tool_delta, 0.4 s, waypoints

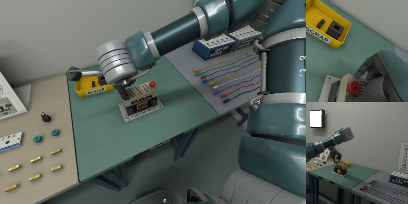R -110 361 333, 0 100 0, -19 -1 98, 21, tips 14 22 124, 15 72 125, 6 43 74, -10 40 66, -21 39 60. Base. Camera 483, 0 78 62, 100 0 0

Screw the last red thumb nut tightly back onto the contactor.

R498500500500500500498t501503500i500498500m500500500r500500499l500500500 B500500499
